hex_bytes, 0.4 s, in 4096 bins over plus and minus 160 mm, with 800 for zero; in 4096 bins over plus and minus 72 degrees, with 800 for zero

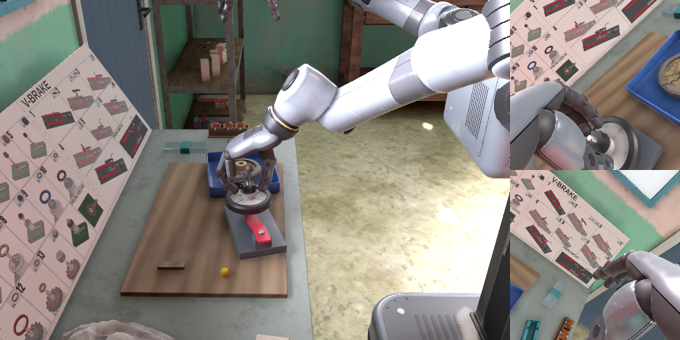R -15 248 1145, 0 100 0, -100 0 3, 96, tips 17 -13 122, 29 106 123, 6 107 125, -18 107 121. L -19 485 799, 1 100 0, 99 -1 -13, 34, tips 17 -21 124, 26 -72 124, 6 -72 125, -13 -40 67. Camera 581, -1 49 87, 100 1 0

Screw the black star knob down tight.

7FC7FF8008008008010008008008008008008008008008008008008007FA7ED7F87FB8082DFA4D800800800800800800800800800800800800
